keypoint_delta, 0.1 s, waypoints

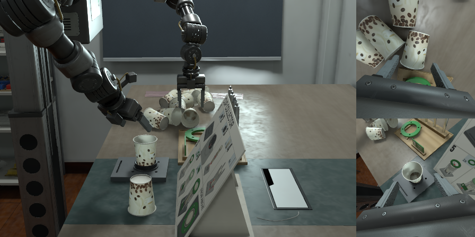R -132 441 1221, 36 74 57, 85 -1 -53, 86. L 47 534 1713, 0 100 0, 100 0 -2, 79. Base. Camera 625, 0 33 94, 100 1 0

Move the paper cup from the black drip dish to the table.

R505538520490492506498492518 L501500502499501497499499497 B500500500
